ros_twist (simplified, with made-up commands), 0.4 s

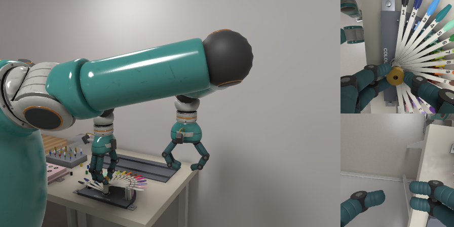R 325 -438 127, -2 -1 -100, -1 100 -1, 30, tips 0 -24 130, 12 23 131, -12 23 130. L 310 -183 72, 1 0 -100, 98 -21 1, 15, tips 0 16 145, 12 -16 146, -12 -16 146. Base. Camera -401 -586 474, 94 25 -23, 26 -96 1

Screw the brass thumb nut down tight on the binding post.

right_twist: {linear: {x: 0.000, y: 0.000, z: 0.000}, angular: {x: 0.00, y: 0.00, z: 0.00}}
right_gripper: {position: 0.030}
right_thumb: {thumb_x: 0.000, thumb_y: 0.000, thumb_z: 0.000}
right_index: {index_x: 0.000, index_y: 0.000, index_z: 0.000}
right_middle: {middle_x: 0.000, middle_y: 0.000, middle_z: 0.000}
left_twist: {linear: {x: -0.004, y: -0.002, z: -0.001}, angular: {x: 0.01, y: 0.01, z: -2.21}}
left_gripper: {position: 0.000}
left_thumb: {thumb_x: 0.000, thumb_y: 0.005, thumb_z: 0.002}
left_index: {index_x: 0.000, index_y: -0.003, index_z: 0.002}
left_middle: {middle_x: 0.000, middle_y: -0.005, middle_z: 0.001}
cmd_vel: {linear: {x: 0.000, y: 0.000}, angular: {z: 0.000}}
